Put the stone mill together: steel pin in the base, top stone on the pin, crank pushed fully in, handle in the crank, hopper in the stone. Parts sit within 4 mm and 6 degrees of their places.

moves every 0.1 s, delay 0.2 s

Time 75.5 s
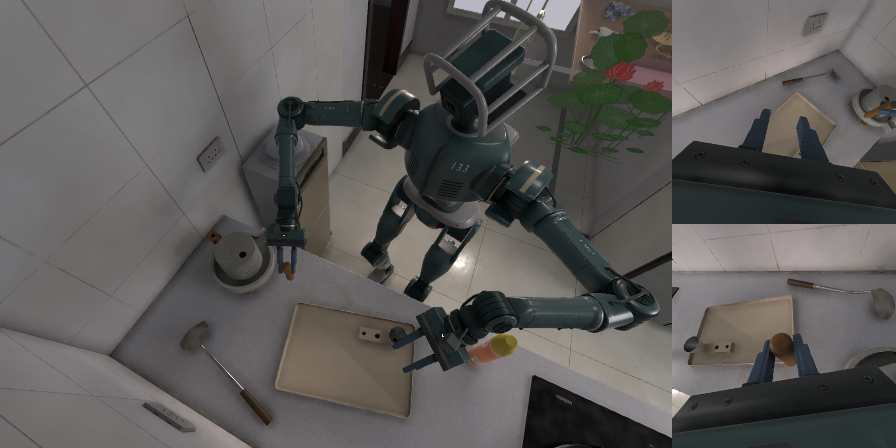C558 R457714345492564423401501512026e465666461 L533679277429565473464500593038e646657300

R449492527500518500500
R450493528501518500500
R450494528501518500500e503495512
R450495528500518500500e502497509
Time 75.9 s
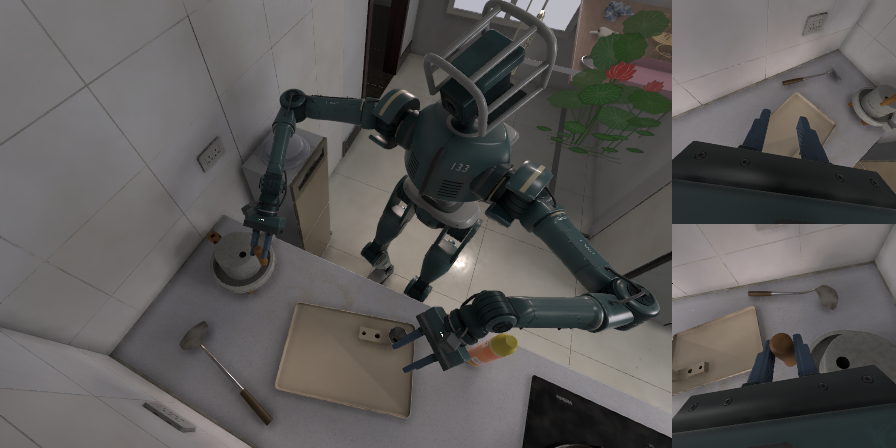C558 R434710357472564428407502538026e466665469 L533679277429564473464500593038e646657300

R450496528500518500500e502497507
R450500529500517500500
R450502529500517500500
R450506529500518500500
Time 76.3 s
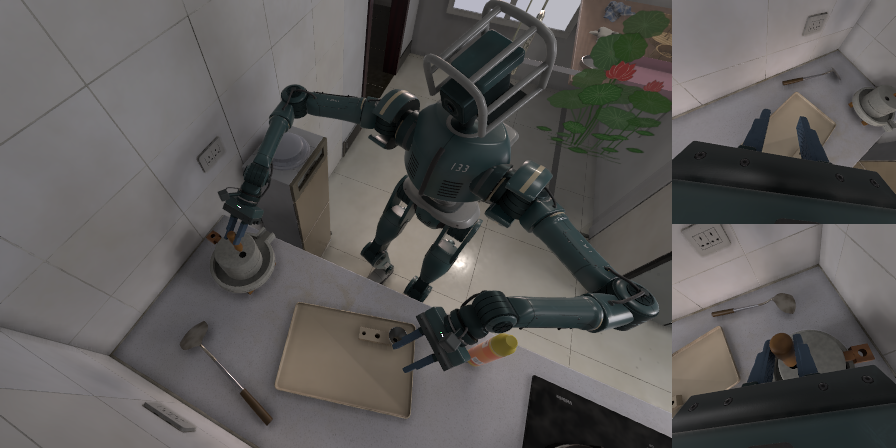C558 R413709369455564438420502560026e466664472 L533679277429564473464500593038e646657300

R452510528500517500500
R457514526500514500500
R463516522500511500500
R473516516500507501500
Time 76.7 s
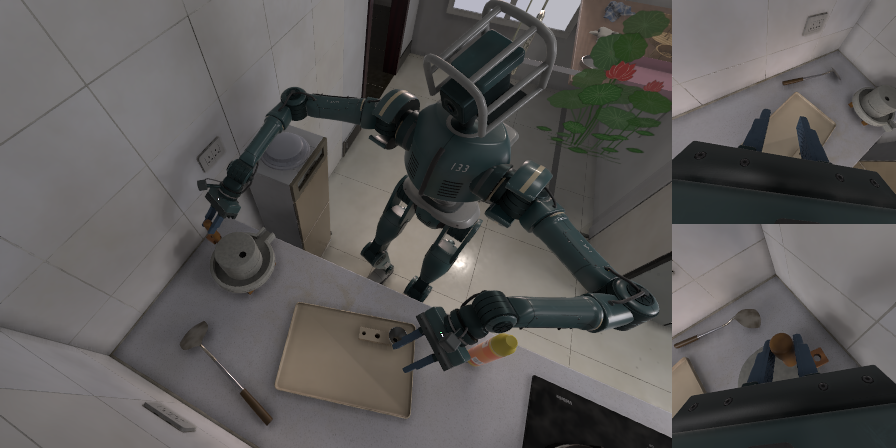C558 R392713381442564451437503578026e466667470 L533679277429564473464500593038e646657300

R484514509e498502493
R493508504
hold
R500500500
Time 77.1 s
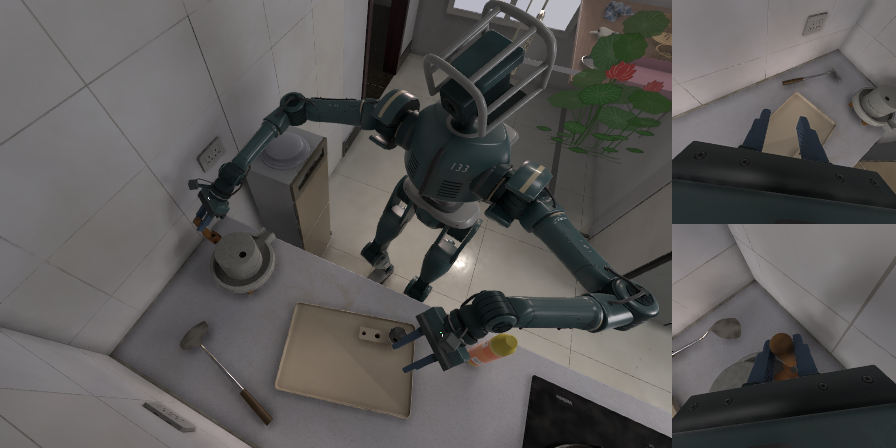C558 R384719385438564454442502581026e465668467 L533679277429565473464500593038e646657300

hold
R500500500
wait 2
R505503503
R509506505
R508508505
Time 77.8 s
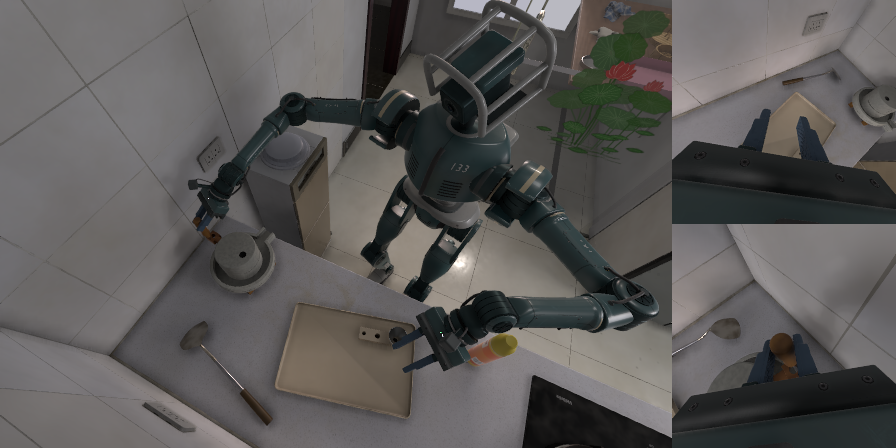C558 R385719386438564454442502581026e466668468 L533679277429564473464500593038e646657300

R504508502
R501509501
R500508501
hold
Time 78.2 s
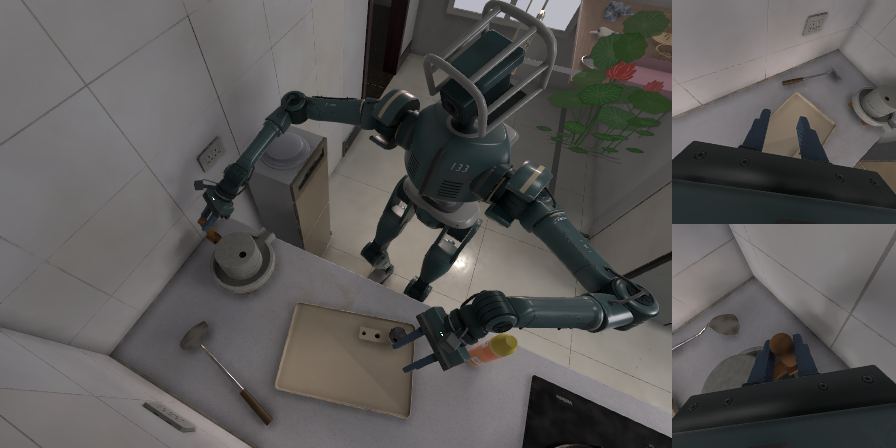C558 R387723387438564454442502581026e466669470 L533679277429564473464500593038e646657300

R500501500
hold
hold
R500503500
R500506500
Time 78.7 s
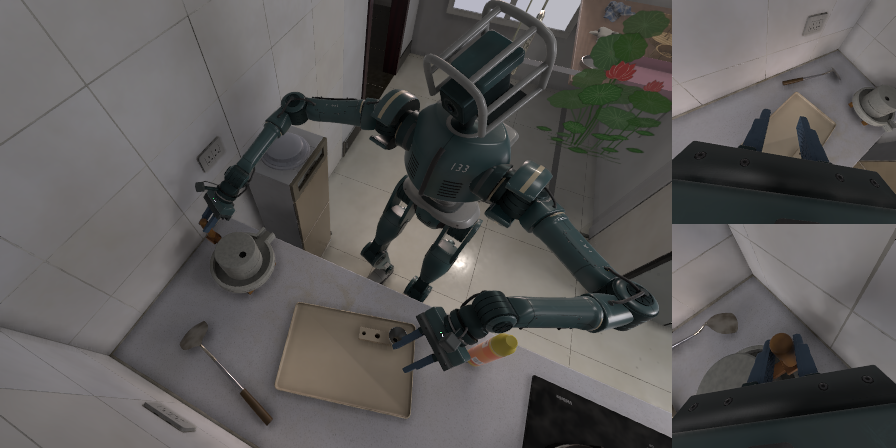C558 R387724387438564454442502581026e466670470 L533679277429564473464500593038e646657300

R500508500
R500507500
R500504500
hold
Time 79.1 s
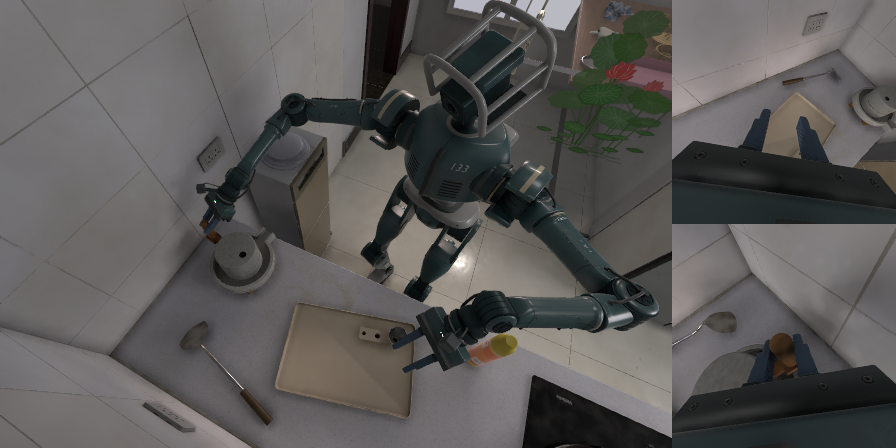C558 R387727387438564454442502581026e466671469 L533679277429564473464500593038e646657300

hold
R500502500500500499512
hold
hold
R500499500
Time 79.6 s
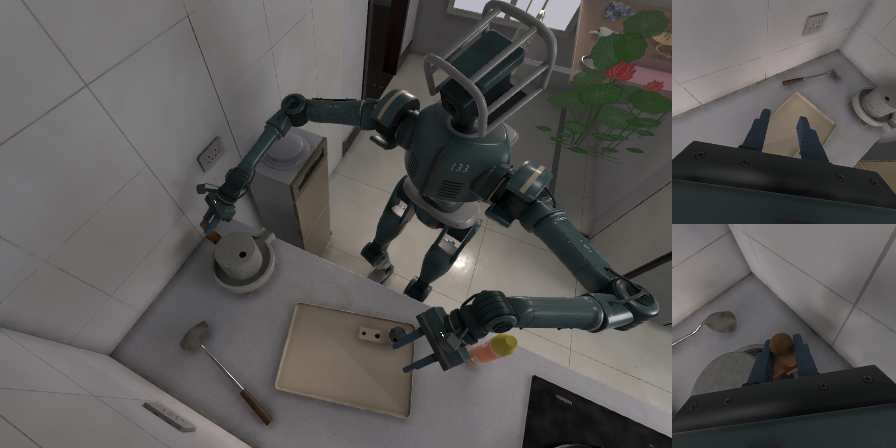C558 R387727387439564454442503581035e466671469 L533679277429564473464500593038e646657300

hold
hold
hold
R506491504
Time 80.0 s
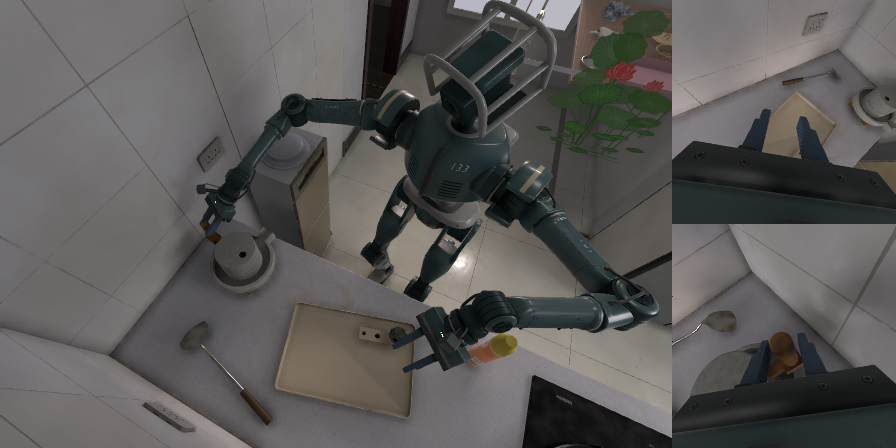C558 R387727387439564454442503581038e466671469 L533679277429564473464500593038e646657300

R513482509
R519474512
R524474510500499500540
R533483498500495500500
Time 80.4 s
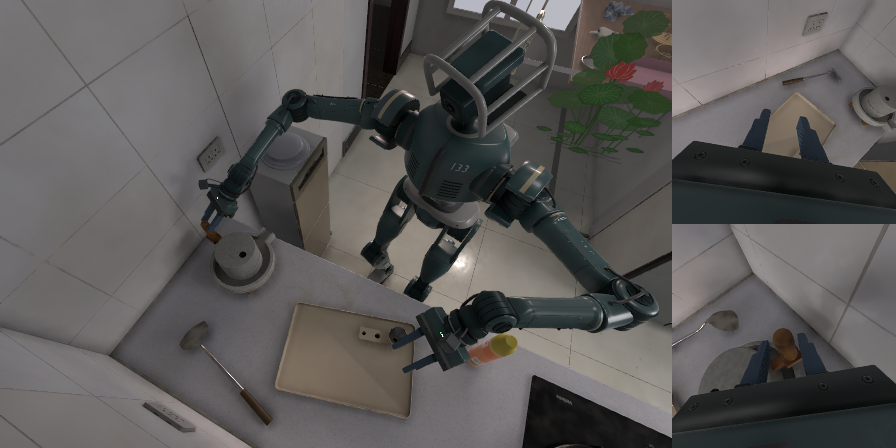C558 R391720390438564454442503581038e467669476 L533679277429564473464500593038e646657300

R542497484501491500500
R548506475501488500500e501499504
R550510472500487500500
R549510471499488500500
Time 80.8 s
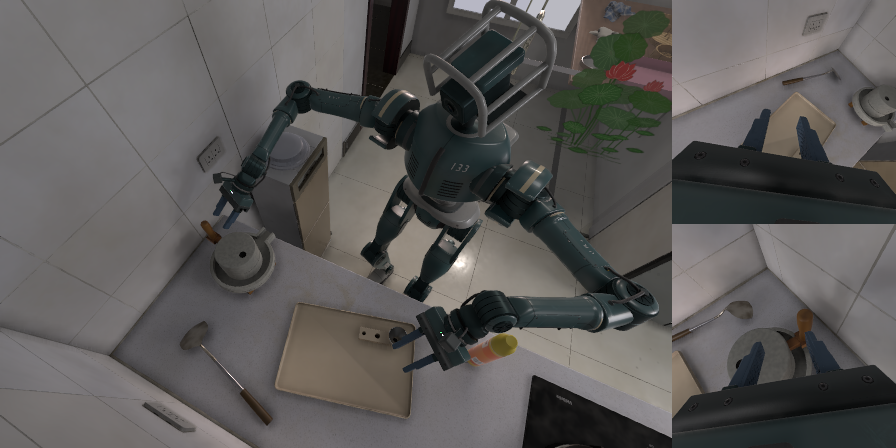C558 R409717386444564448433502574067e469667482 L533679277429564473464500593038e646657300

R550511471500488500500
R550511471500487500500
R550510471500486500500e496502489
R550510471500487500500e495502485
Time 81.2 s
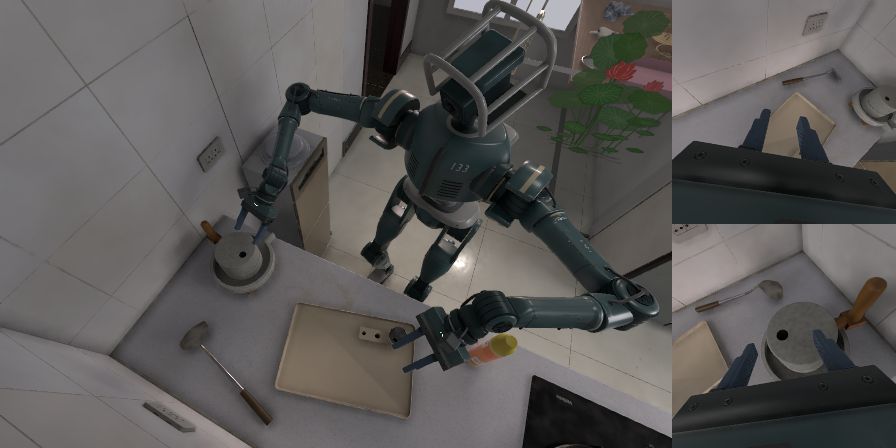C558 R430722373454564438420502561078e469670480 L533679277429565473464500593038e646657300

R550510471500487500500e495505483
R551511471500487500500e495508481
R551510471500487500500e495507476
R550511472500487500500e495507475
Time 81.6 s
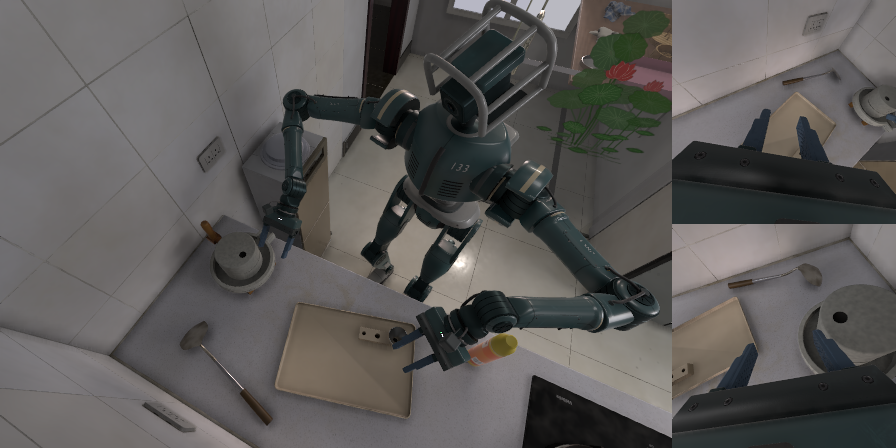C558 R452726361467564430410501544078e467672472 L533679277429564473464500593038e646657300

R550511473500486500500e496508473
R550510473500486500500e497508471
R550509472500487500500e498508468
R551510472500487500500e500510465
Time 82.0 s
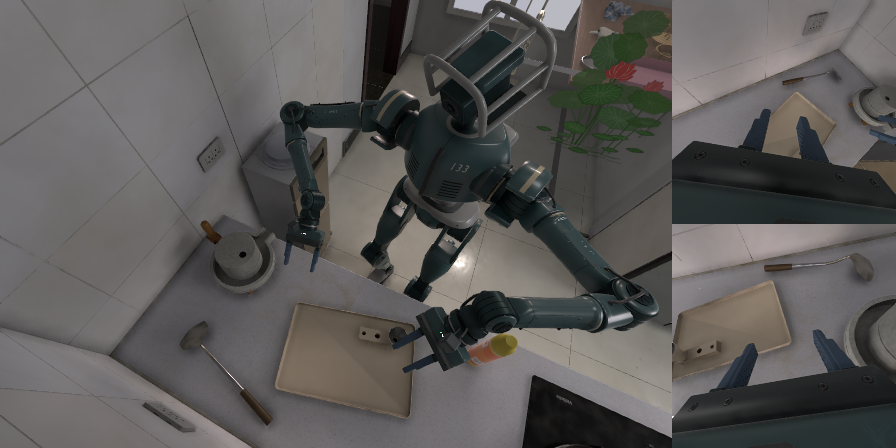C558 R474731349481564425403501525078e465675461 L533679277429564473464500593038e646657300

R550511472500487500500e502511464
R550510472500486500500e504510463
R550510473500487500500e506510463
R551511473500487500500e509509460
